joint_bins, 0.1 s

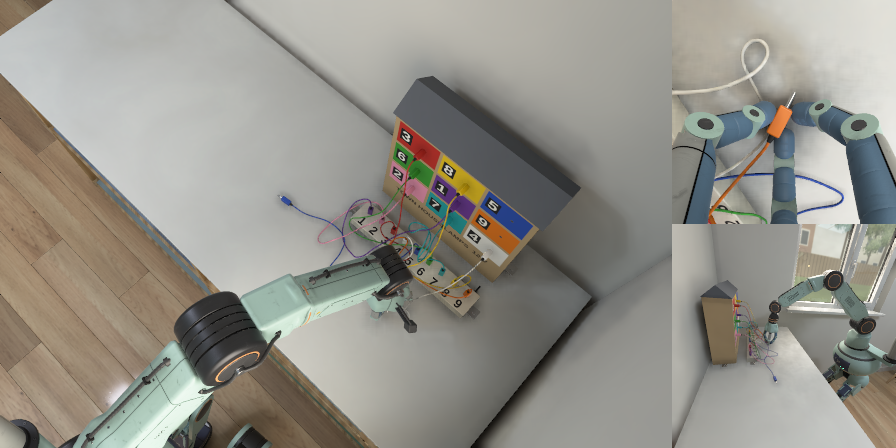R joints 21 35 82 6 46 -151, 540 -210 16, 10 -3 -99, -59 80 -8, 15, tips 0 -16 147, 13 8 146, -14 8 147. Torso joints 166. Base. Camera 191 -310 1284, 32 21 -92, 58 -81 1

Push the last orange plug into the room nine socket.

129 127 129 128 128 127 0 128 130 127 126 127 127 129 127 127 128 128 128 128
